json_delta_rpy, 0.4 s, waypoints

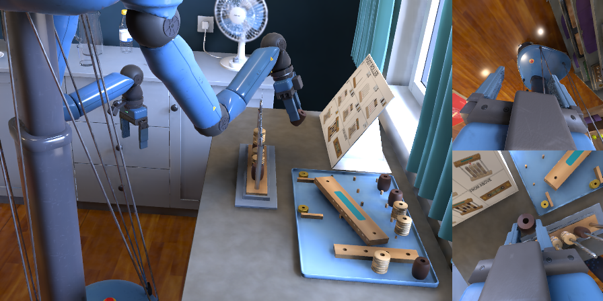R 610 -156 183, 23 -33 -92, -83 -55 -1, 34. L 256 233 24, 0 0 -100, 10 -100 0, 94. Base. Camera -476 -1188 832, 55 69 -47, 80 -60 4

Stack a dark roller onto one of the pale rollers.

{"right": {"position": {"x": -105.4, "y": 32.5, "z": 42.5}, "rotation": {"roll": -21.2, "pitch": -12.8, "yaw": 15.8}, "grip": 0.00}, "left": {"position": {"x": -0.1, "y": -0.1, "z": 0.0}}}
